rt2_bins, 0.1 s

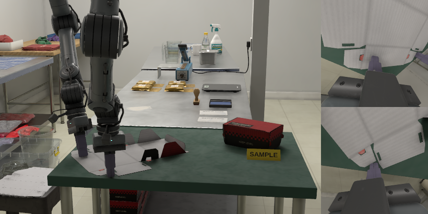R 47 -172 13, 0 -3 -100, 93 -38 1, 0. L 55 32 15, -3 -36 -93, -10 -93 36, 0. Base. Camera -600 -1349 551, 56 79 -24, 81 -58 -1

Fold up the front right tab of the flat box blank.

0 128 128 132 128 128 128 241 128 128 128 128 128 128 255 128 128 128
